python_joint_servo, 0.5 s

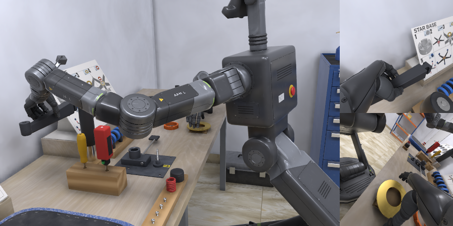R joints 52 45 -54 110 97 -79 -59, 367 -115 36, -2 5 -100, -36 93 6, 96, tips 16 -27 114, 21 120 115, 4 121 116, -13 121 113, -29 118 92. L joints 71 75 -37 65 97 -74 7, 528 555 253, 11 -46 -88, -98 -21 -1, 26, tips 16 -26 124, 20 -68 126, 4 -67 125, -13 -65 121, -28 -64 109. Torso joints 222. Base. Camera -448 1118 591, 60 -74 -32, -79 -62 -4
right.servo_j([0.911, 0.789, -0.941, 1.918, 1.685, -1.381, -1.023])
right.gripper.move(0.096)
right.move_thumb(0.016, -0.027, 0.114)
right.move_index(0.021, 0.120, 0.115)
right.move_middle(0.004, 0.121, 0.116)
right.move_ring(-0.013, 0.121, 0.113)
right.move_little(-0.029, 0.118, 0.092)
left.servo_j([1.240, 1.307, -0.651, 1.137, 1.698, -1.299, 0.119])
left.gripper.move(0.026)
left.move_thumb(0.016, -0.026, 0.124)
left.move_index(0.020, -0.068, 0.126)
left.move_middle(0.004, -0.067, 0.125)
left.move_ring(-0.013, -0.065, 0.121)
left.move_little(-0.028, -0.064, 0.109)
torso.move(0.222)
base.move(0.000, 0.000, 0.000)

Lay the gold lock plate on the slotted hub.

right.servo_j([0.877, 0.783, -0.955, 1.893, 1.659, -1.357, -1.058])
left.servo_j([1.241, 1.307, -0.651, 1.136, 1.697, -1.300, 0.119])
left.gripper.move(0.012)
left.move_thumb(0.019, -0.058, 0.111)
left.move_index(0.020, -0.052, 0.121)
left.move_middle(0.005, -0.059, 0.122)
left.move_ring(-0.012, -0.060, 0.120)
left.move_little(-0.028, -0.065, 0.109)
